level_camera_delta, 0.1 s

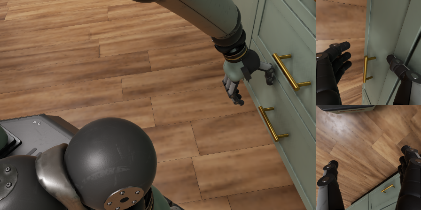R -55 450 133, 0 100 0, 60 0 80, 126, tips 0 -75 145, 23 74 147, 0 74 147, -23 74 147. L 225 611 601, 43 90 6, 89 -43 13, 76, tips 0 49 145, 23 -45 147, 0 -45 147, -23 -45 147. Camera 863, -5 74 67, 100 7 0

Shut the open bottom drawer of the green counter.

R500500500 L508500501500500500499t500500500i500500500m500500500r500499500
